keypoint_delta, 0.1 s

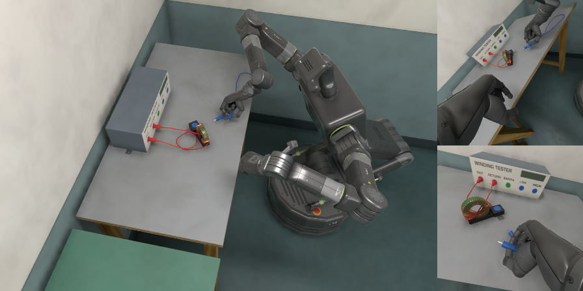R 58 1202 995, -11 90 -41, -93 6 37, 1, tips 18 34 106, 18 57 108, 7 43 64, -9 40 57, -21 40 52. L 133 1114 674, 7 99 8, 74 0 -67, 12, tips 15 -28 124, 15 -66 126, 6 -44 74, -10 -40 66, -21 -39 60. Base. Camera 2056, 1 82 58, 100 -1 0

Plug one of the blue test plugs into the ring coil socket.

R484480505505497494515500494t501520488i505481487m500501499r499501499l500500499 L500500500496501503503501497t500500500i500500500m500500500r500500500l500499499 B500500500
